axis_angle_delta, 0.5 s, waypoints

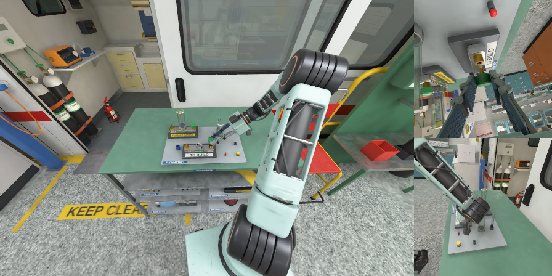R 485 -28 108, 2 81 -59, -100 2 1, 29. Camera -1 117 630, 69 -16 -71, -22 -98 0

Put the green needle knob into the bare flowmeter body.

position: 0.0 -0.1 -2.3; gripper: 2.4
